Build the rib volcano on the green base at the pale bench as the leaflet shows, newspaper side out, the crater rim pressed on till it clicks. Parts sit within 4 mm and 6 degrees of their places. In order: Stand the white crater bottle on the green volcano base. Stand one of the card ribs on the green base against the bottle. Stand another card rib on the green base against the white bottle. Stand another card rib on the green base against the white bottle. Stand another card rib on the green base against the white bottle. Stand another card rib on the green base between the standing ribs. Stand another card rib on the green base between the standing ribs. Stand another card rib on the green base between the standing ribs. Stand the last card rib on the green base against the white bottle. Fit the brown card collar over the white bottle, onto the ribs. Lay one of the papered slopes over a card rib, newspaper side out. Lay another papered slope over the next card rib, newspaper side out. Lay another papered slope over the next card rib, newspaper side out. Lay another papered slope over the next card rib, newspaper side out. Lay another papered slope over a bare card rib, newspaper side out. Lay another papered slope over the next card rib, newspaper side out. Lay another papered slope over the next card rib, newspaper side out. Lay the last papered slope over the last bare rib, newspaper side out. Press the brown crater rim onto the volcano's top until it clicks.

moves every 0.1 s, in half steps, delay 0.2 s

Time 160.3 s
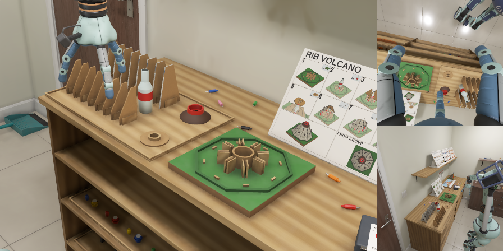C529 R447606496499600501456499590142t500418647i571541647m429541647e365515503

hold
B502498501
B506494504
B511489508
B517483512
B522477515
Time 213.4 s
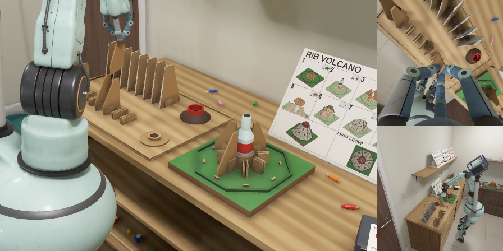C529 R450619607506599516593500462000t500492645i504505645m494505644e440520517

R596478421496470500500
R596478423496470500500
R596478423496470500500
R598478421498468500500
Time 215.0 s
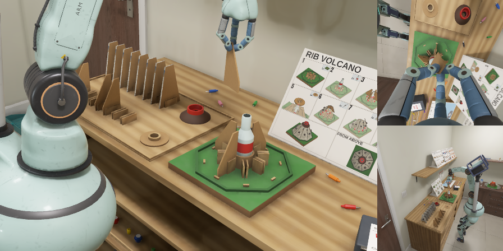C529 R532600538489598516585501552000t500492645i504505645m494505644e462520497

R568582445502480500500
R551602459500486500500
R534608476500490498500
R521604487500494498500
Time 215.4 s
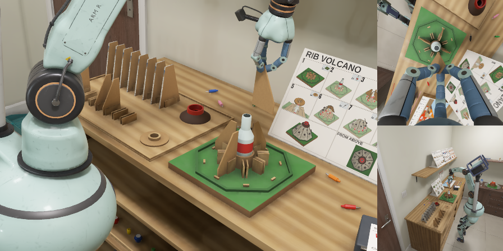C529 R549614524485598516574501567000t500492645i504505645m494505644e479528497

R508588495
R504576496
R502558498
R500542500500498500500
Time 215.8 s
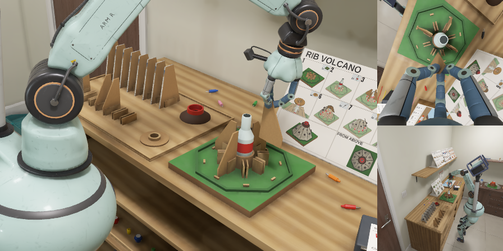C529 R553635521484598515571501570000t500492645i504505645m494505644e487535498

R498522502
hold
R500500500
hold
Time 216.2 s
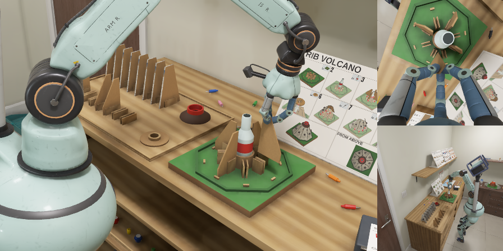C529 R553643521484598515571501571000t500492645i504505645m494505644e489537498

hold
R482500495500498494500
R467502492503496490500
R472504492505496492500
R492510497
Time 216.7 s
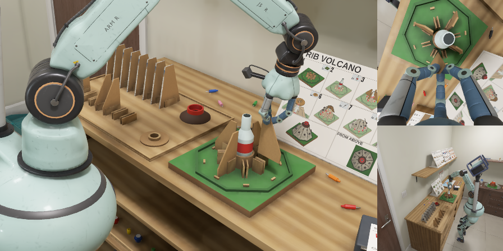C529 R550643520487598515570498571000t500492645i504505645m494505644e485533497

R502516498
R502520500500500502500
R498522500502500502500
R498524502502500502500
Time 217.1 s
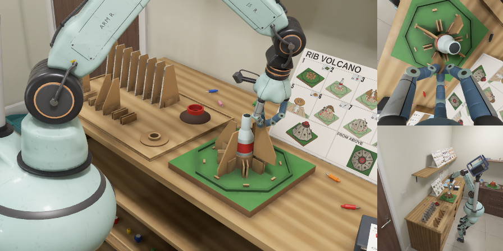C529 R548645519489598517569496572000t500492645i504505645m494505644e486534497

R498524502
R500526502
R500524502
R500522500
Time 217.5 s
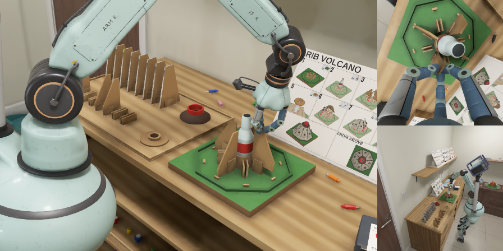C529 R548651520487598518569496572000t500492645i504505645m494505644e488536498

R498518502498500498500
R498514502
R498508502498500498500
hold
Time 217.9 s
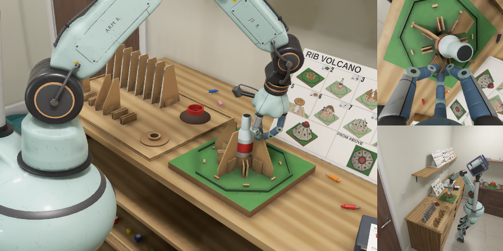C529 R548655520488598517569496572000t500492645i504505645m494505644e490538499

hold
R500498500t500526481i470480470m530482471
Rt500510495i488492492m512493492
R500498500t500499500i501500500m499500500
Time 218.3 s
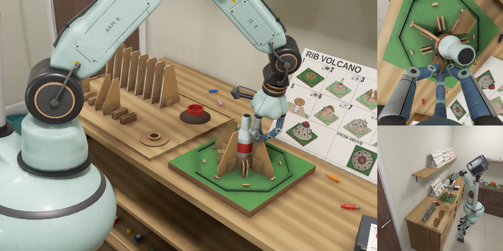C529 R547656520489598516569496572000t500492645i504505645m494505644e489537499

R502494498t500497500i502501500m498501500
R506478494t500496499i504502499m496502499
R509458491t500490500i510505501m492504501
R502438496500496498500t500489500i511504501m491504501
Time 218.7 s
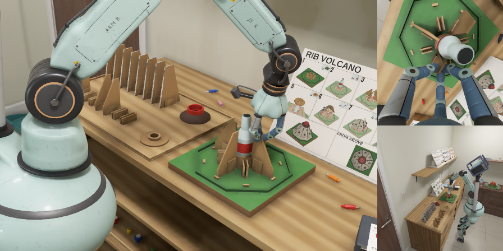C529 R548655520489598516569496572005t500488646i506506645m492506645e489537498

R492424505502488496500t500494501m493503502
R470416524505466490500i505501501m496502501
R449418541507442484500
R434440554509424481500
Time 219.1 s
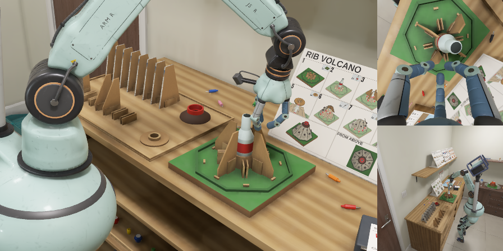C529 R547640520490598517563493577024t500478646i517510646m483510646e479529497

R428466559510416477500m499500500
R425484563508412474500
R423496565506412472500
R423506565506412472500
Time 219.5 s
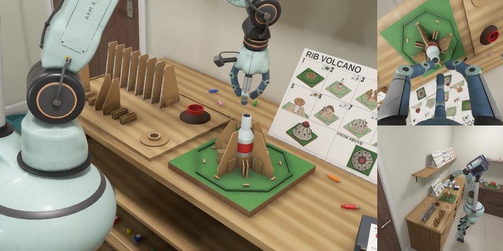C529 R533629532497598519507481598026t500479646i518510647m482511646e463520498

R423510563504412472500
R426512561502412472500
R423512563500412470500
R423512563498414470500
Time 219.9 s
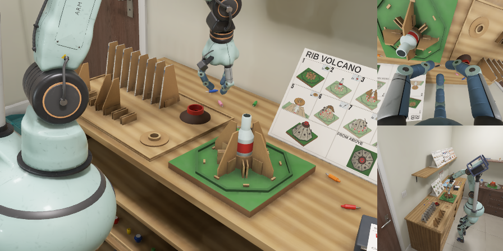C529 R516630546504597522440484579026t500479646i518510647m482510646e452516498

R423512563496414468500
R423512563496414468500
R423512565494414468500
R423512565492414467500
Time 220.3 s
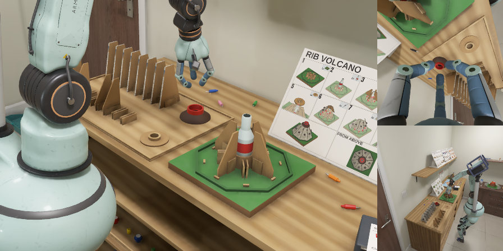C529 R501633558511596525405503532026t500479646i518510647m482510646e447515498

R423514565490414465500
R423514563488418465500
R421514563486416465500
R423512563487418463500
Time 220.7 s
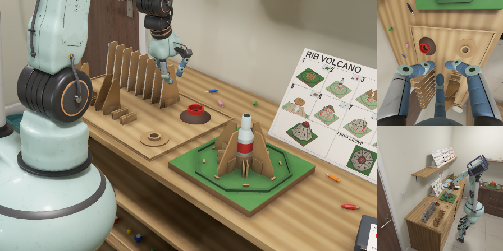C529 R483636574519594528414530459026t500479646i518510647m482510646e443516502

R423512565485418463500
R423514565483418463500
R423514565481420461500
R423516563479420460500
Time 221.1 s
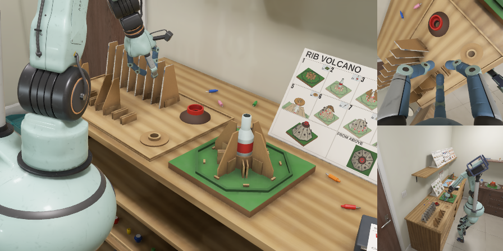C529 R466639589526591531467539414026t500479646i518510647m482510646e440518512

R423516563479420460500
R430518559479426462500
R434520554478434464500
R443526546482442469500
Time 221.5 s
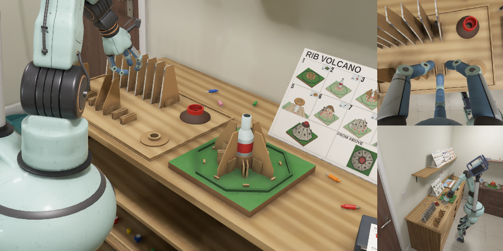C529 R450642603533588535533523409026t500479646i518510647m482510646e434523525

R455530537486456475500
R475534520491474485500
R492536505
R500522502
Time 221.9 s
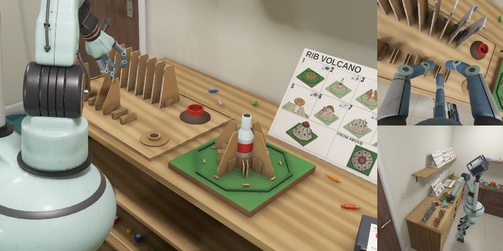C529 R438648612538585536569500428026t500479646i518510647m482510646e428529535

R502506500
hold
hold
hold
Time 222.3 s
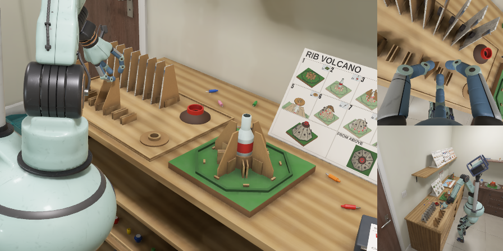C529 R438652612538585537570499429026t500479646i518510647m482510646e428531537

R500516498t500505500i495497500m504498500
R500530498
R500532500t500505500i495497500
R498530500t500505500i495497499m504498500
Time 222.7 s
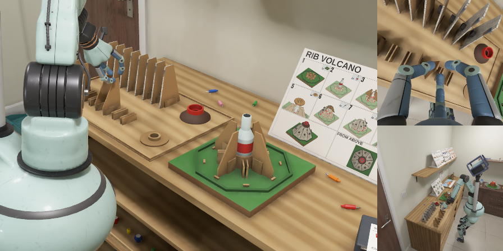C529 R438655612538585537570500429019t500482646i515509647m484509646e427532539

R498522500t500504500i495497499m504498500
R500516500t500505500i495497500m504498500
Rt500505500m504498500
R500502498t500499500i501500500m504498500
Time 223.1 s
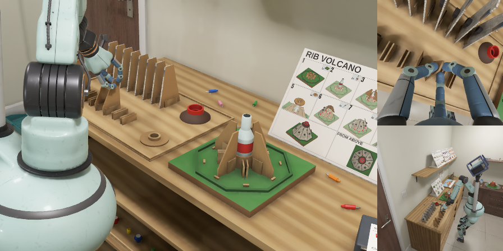C529 R438660612538585537570500429009t500487647i510506646m488507646e427535542

Rt500499500m504497500
R500498500m504497500
R500486500m505497500
R500468500t500508496i491495495m509494494
